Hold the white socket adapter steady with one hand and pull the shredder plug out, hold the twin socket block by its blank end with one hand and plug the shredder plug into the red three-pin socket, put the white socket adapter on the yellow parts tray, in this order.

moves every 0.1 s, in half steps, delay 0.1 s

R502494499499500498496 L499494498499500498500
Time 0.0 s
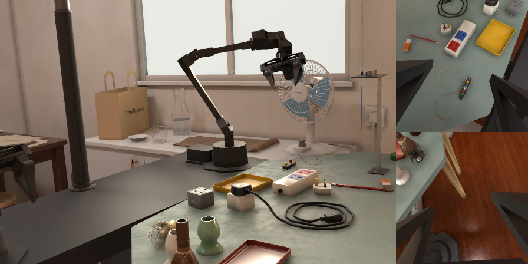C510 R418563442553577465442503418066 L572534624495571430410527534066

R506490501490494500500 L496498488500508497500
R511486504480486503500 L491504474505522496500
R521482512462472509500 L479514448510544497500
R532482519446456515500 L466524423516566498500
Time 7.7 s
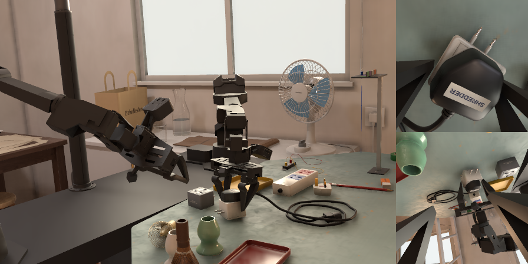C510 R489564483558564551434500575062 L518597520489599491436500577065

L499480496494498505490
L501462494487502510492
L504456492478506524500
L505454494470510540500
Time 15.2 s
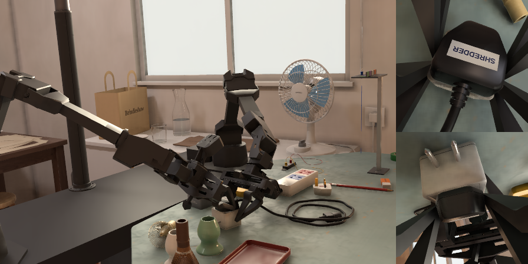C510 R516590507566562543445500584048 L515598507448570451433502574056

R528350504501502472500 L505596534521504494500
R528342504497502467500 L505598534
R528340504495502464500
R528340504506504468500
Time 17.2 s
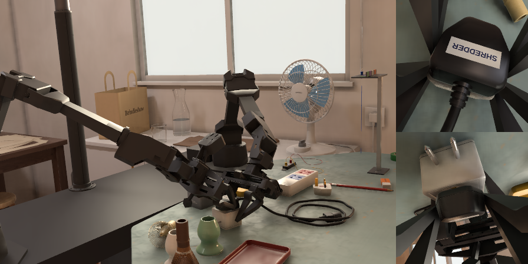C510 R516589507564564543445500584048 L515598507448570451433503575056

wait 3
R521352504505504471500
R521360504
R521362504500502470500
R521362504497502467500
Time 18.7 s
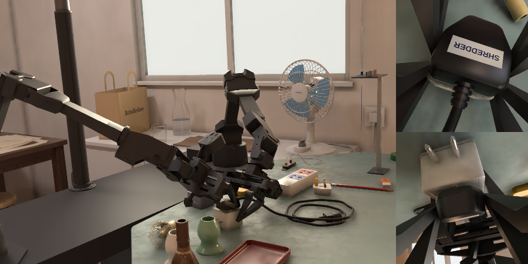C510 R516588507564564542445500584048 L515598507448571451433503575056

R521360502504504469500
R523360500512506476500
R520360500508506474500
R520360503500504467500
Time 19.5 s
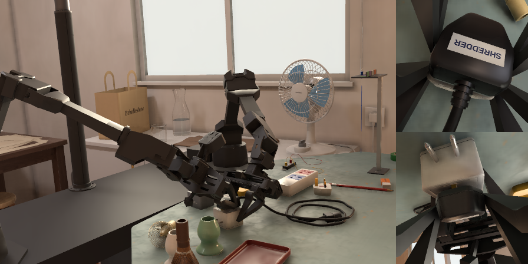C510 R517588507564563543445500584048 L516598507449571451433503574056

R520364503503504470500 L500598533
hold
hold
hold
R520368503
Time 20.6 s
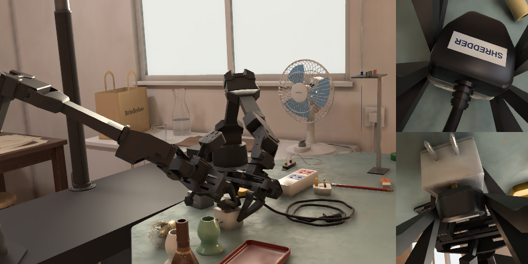C510 R517588508565564541445502583048 L516598507449571451433502574056

R518368504500502470500
R520368503504504472500
R520368503514506479500
R518368501512506479500
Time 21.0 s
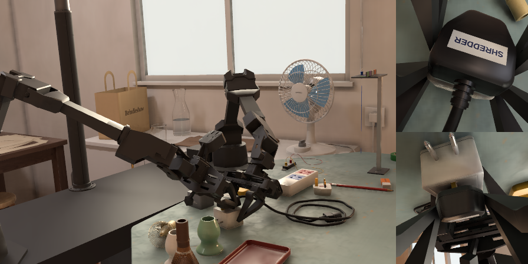C510 R517588508565564542445502583048 L516598507449571451433502574056

R520368503508504474500
R520370503504504472500
hold
L497596532
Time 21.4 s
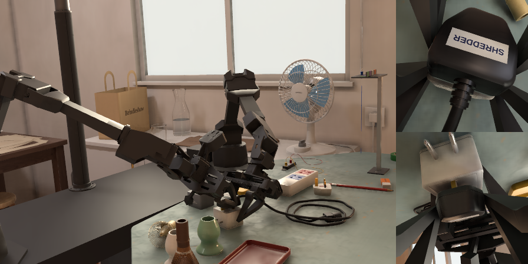C510 R517587507565563542445500583048 L516598507449571451433502574056

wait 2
R520374503
R520376503503504475500
R518374504498504471500
R518374504496502468500
R518372501503504475500
R517372500517506482500
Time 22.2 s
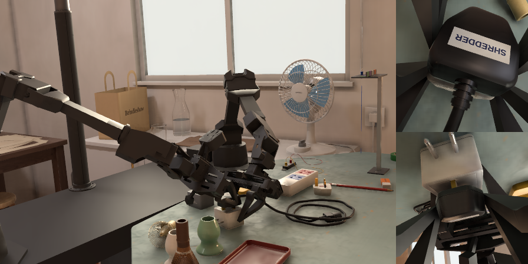C510 R517587508565563541445503583048 L517598507449571451433502574056

R516372501514506482500
R517372502508504477500
R515378504502504473500
hold
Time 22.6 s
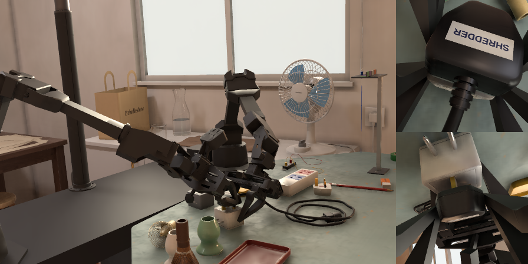C510 R517586507565563543445500583048 L516598507449571451433503574056

hold
hold
R514384502505504476500
R514390502504504479500
R514396502
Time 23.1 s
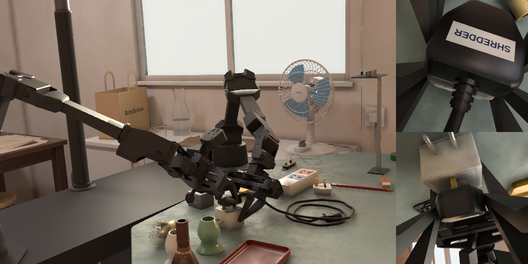C510 R518586508565563542445501583048 L517598507449571451433503574056

R514400502504504482500
hold
R514404502
hold
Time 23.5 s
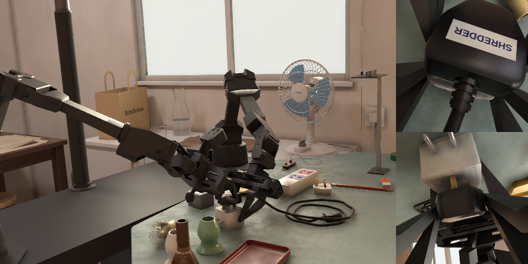C510 R518586508565563542445501584048 L517598507449571451433503574056

hold
R517392502504504479500
R517382502505504476500
R517378502499502473500
R515378504497502470500
R517378502505504476500
R513400500513504488500
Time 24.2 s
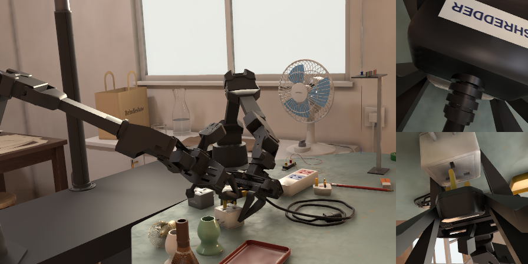C510 R519580507568561541446504584048 L517598507449571451433502574056

R511420502513502490500
R510424500504500485500
hold
hold
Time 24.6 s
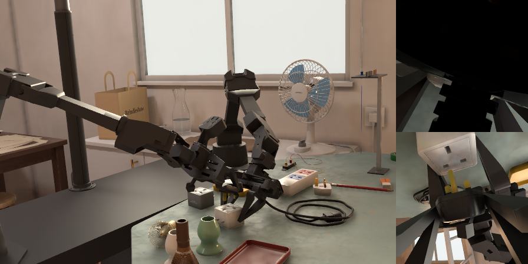C510 R519579507568560543446501584048 L517598507449571451433502574056

hold
R507432502501502484500
hold
hold
R504450502500500490500 L494566522515504496500
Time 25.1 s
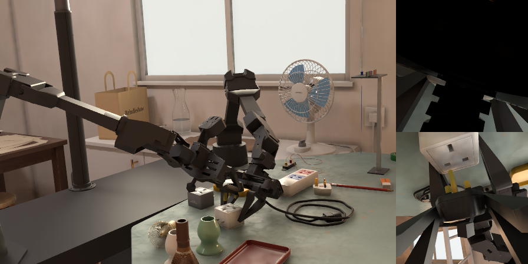C510 R519579507568560542446502584048 L517598507449571451433502574056

R502466499501500494500 L498536511508502497500
R502470499 L500504503500500497500
L501478494496500498500
L502472493493500498500
L502472493493500498511
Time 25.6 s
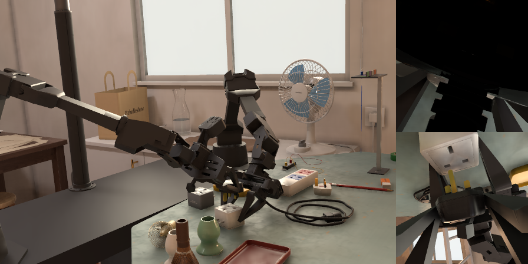C510 R519579507568560542445502584048 L517598507449571451433503574056

hold
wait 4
L510454503
L522434513493500498500
L542404536495500496500
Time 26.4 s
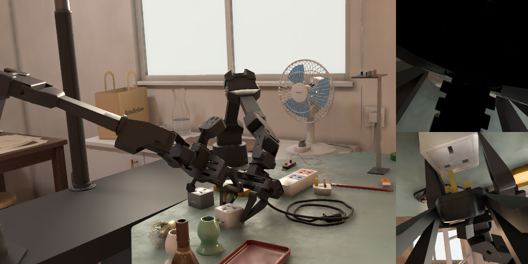C510 R519579507568560542445502584048 L518598508449571451433503574066

L558372557497502492500
L572350571502506483500
R502466499 L578348584511508472500
R499458498503506488500 L588368596526508458500
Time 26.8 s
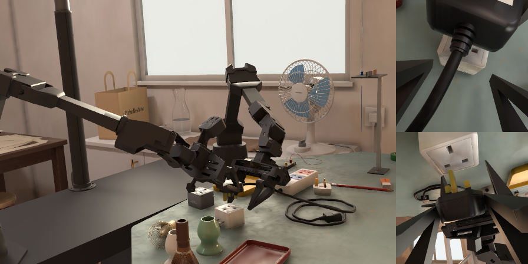C510 R519579507568560543446502584048 L525589516451575456435502576066

R496450498505512484500 L583388603538506444500
R492444493509526478500 L579410601547502437500
R490432490509538476500 L578434596551496434500
R488432487509546478500 L569460588553492435500
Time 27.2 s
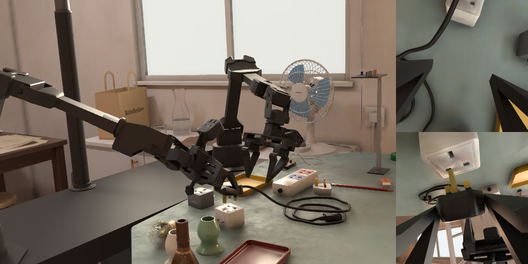C510 R518579506575556537455502589048 L539581534478596484437498577066

R485436486508552484500 L563480580555488433500
R484436485508554487500 L556500571556486435500
R482436483506554488500 L547526562559484435500
R481436484506554488500 L539538551555484443500
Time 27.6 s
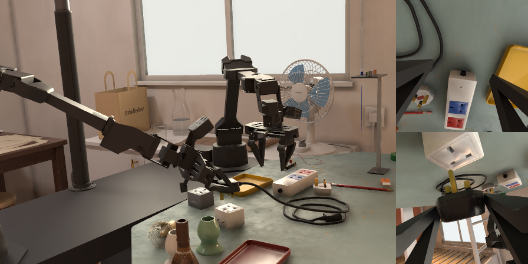C510 R517577504583552519478501597048 L548581545508599511431498573066

R481438484505554486500 L530532540544488452500
R485438486503554488500 L523520527532492463500
R486444488502552489500 L518512517521494472500
R487456490501544494500 L510502507511496482500
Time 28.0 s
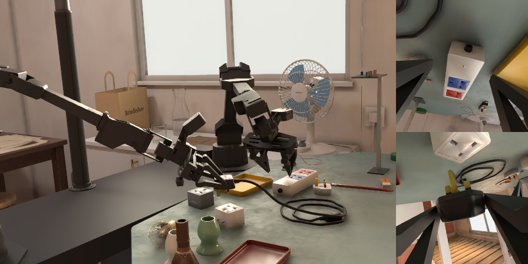C510 R514575501586551494507500600048 L553587552530589536426498567066

R491464492502536499500
R496470495503526500500 L503490498
R499474498504518502500
R501480502
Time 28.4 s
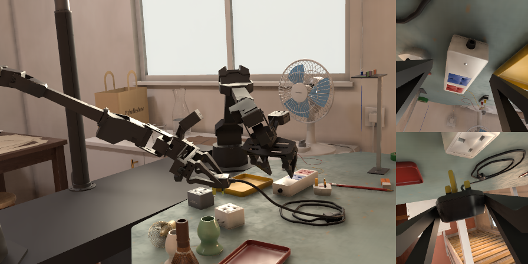C510 R512573499582552478526501597048 L553589553534585540425499567066

hold
hold
hold
L503478500493500498500
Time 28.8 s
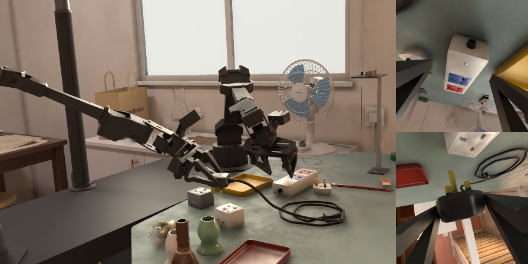C510 R511573499581554476529500596048 L553589553534585540425499567066

L508472507490498497500
L517490522
L528502534
L533508533
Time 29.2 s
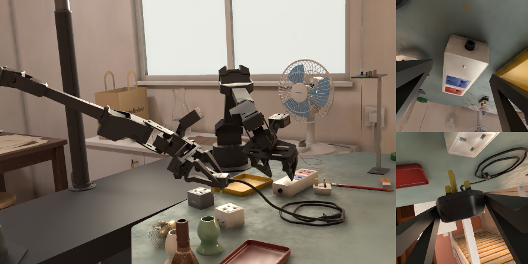C510 R511573499581554476529500596048 L555592555534585540425499566066

L532508529
L526502518
L518492511
L514480505489498496500
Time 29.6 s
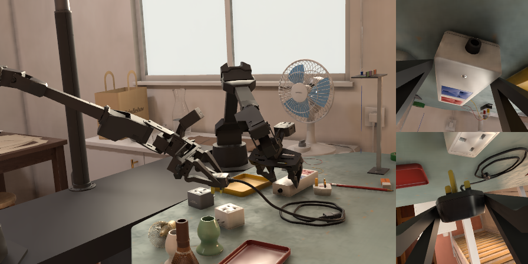C510 R511573499581554476529500596048 L559599560534585540425499566066

hold
L508464497489498496460
L505462494490500497460
L505460494489500498460
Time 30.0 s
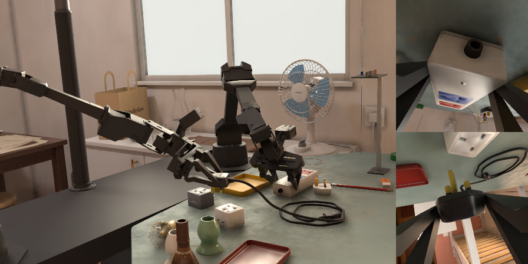C510 R511573499581554476529500596048 L559600561534585540424500566056

L505460494489500498490
L505460494489500498490
L505462494490500497490
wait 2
L503454490
L496442485489502498500
L490428483
L483416478
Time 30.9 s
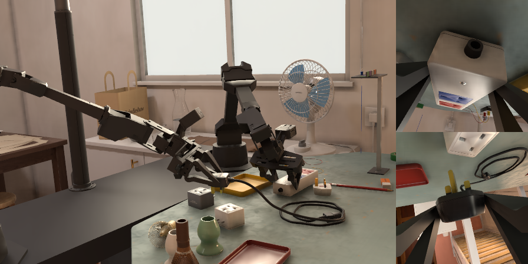C510 R511573499581554476529500596048 L559599561534585541425499566056

L483410478487502500500
L487414480
L492424483
hold
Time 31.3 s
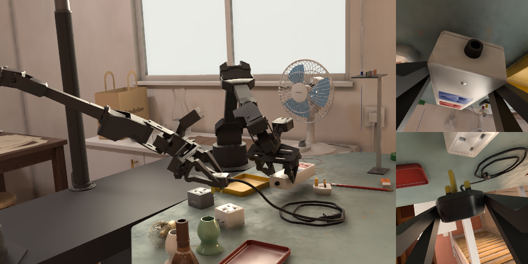C510 R511573499581554476529500596048 L557594559534585541425499566056

hold
hold
hold
L482448479486514498500
L460448467486528498500
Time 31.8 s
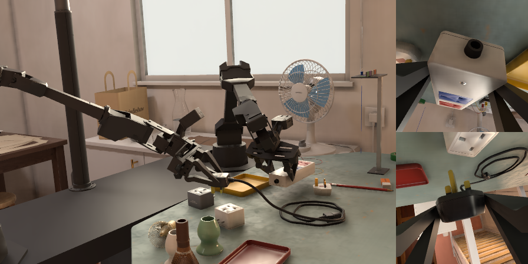C510 R511573499581554476529500596048 L556593559534585541425499566056

L433448455486552495500
L417452453486570495500
L414454460488584497500
L421456469488590497500
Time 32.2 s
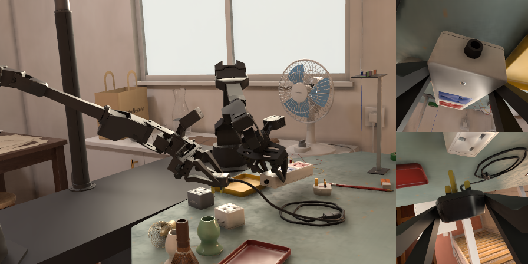C510 R512573499581554476529500596048 L545592553545585527450499587056

L438454477488594497500
L453454481485594496500
L467454483485594496500
L477454483485594496500
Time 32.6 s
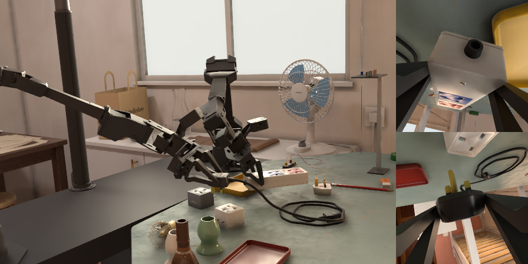C510 R512573499581554476529500596048 L537592551552585504492500600056

L486454485486594498500
L494456485486594498500
L498456484486594501500
L505456484486592501500
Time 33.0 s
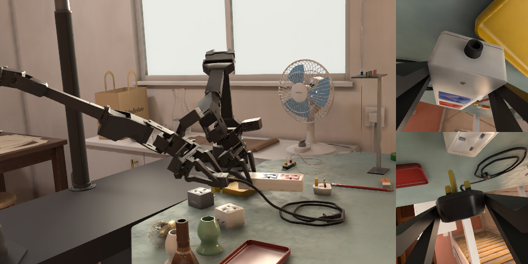C510 R512573499581554476529500596048 L534591549545585474548501588056

L511456482487590502500
L516456481487588502500
L519458478487582502500
L522458479483576500500
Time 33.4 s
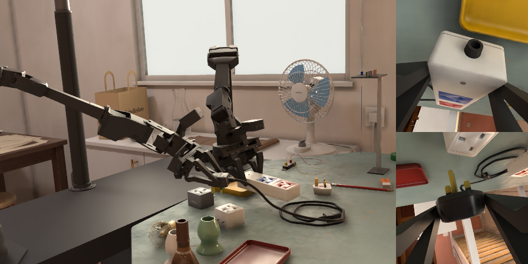C510 R512573499581554476529500596048 L536591547526586456585502553056

L524468479484568499500
L527478479488562497500
L527482479489558496500
R506484505 L524484479492554496500
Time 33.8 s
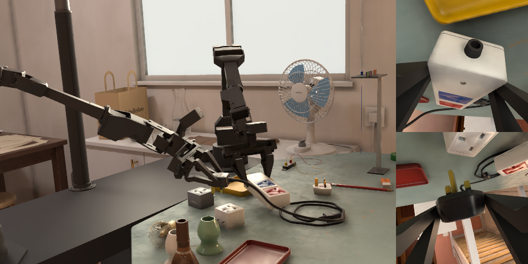C510 R512573499581554476529500596048 L539591545508585447599501516055

R515488516 L523488480492552499500
R529492531500498497500 L522492479491550502500
R548494557 L520500483490544503500
R565496576500496497500 L516506485488534504500
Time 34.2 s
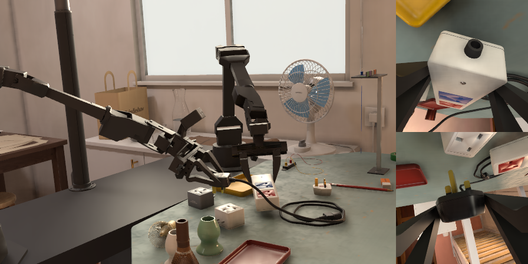C510 R513574501581554476529500596048 L541592544494584446599499489055

R576498590501496494500 L513516490490520503500
R580500595502498493500 L510520493492510503500
R573506580 L506522495
R563508557502502496500 L504524499
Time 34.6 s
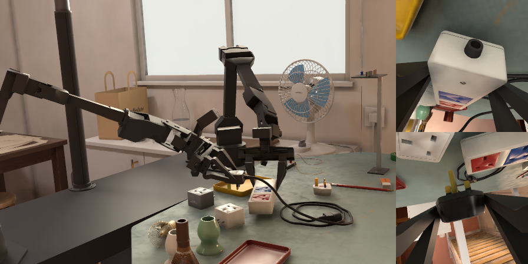C510 R526577515582553477527499596048 L543596543486582444597500475056

R550510530 L501526504501500502500
R537506512500504497500 L500528510506500501500
R525498503 L500526513
hold
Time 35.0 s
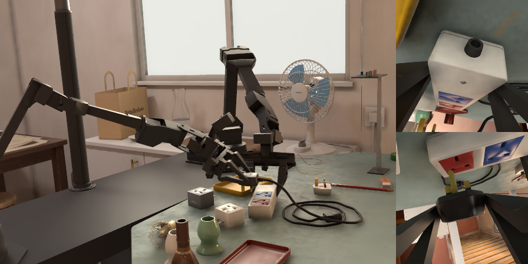C510 R531581518581554476529499596048 L543598543485581444597501476056

hold
L498524511507502500500
R507478500
hold
R509480498
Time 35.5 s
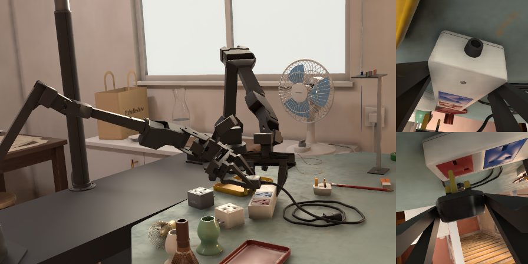C510 R532582519581554476529500596048 L543598543485581444597501476055

R519484498500498493500 L500520513
R530490497500498490500 L501518514
R536492495500496487500
R536492495 L501516514506502498500
hold
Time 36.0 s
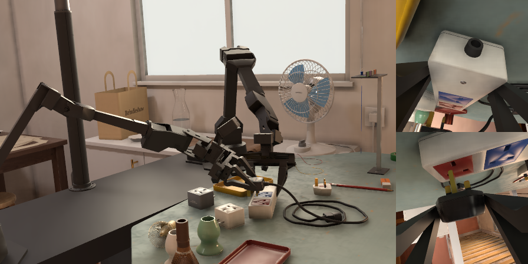C510 R535584518582552476528499596048 L543598543485582444597501476055

hold
L500516513
R510476500
hold
